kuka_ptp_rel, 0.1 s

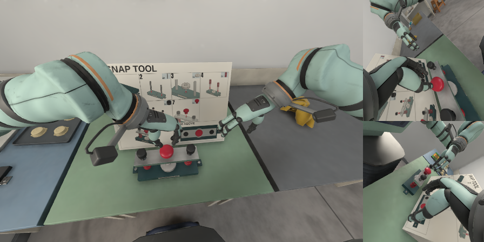R joints 56 86 -18 125 149 -89 -8, 400 -213 961, 0 0 -100, 1 100 0, 69, tips 13 -1 105, 18 80 105, 3 80 105. L joints 93 50 -49 128 112 -86 48, 387 -10 965, 0 0 -100, -24 97 0, 23, tips 13 -24 105, 18 -58 106, 3 -61 106. Torso joints 139. Base. Camera 222 -14 1241, 64 -13 -76, -15 -99 4

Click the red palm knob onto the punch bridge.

R: PTP_REL {A1 -0.21, A2 1.13, A3 0.59, A4 -2.01, A5 2.25, A6 -1.65, A7 -1.41}
R: GRIP(69.4)
L: PTP_REL {A1 2.56, A2 0.41, A3 0.67, A4 -2.46, A5 3.46, A6 -0.90, A7 -1.01}
L: GRIP(69.2)
L: SET_middle({middle_x 0.0, middle_y -2.7, middle_z -0.3})
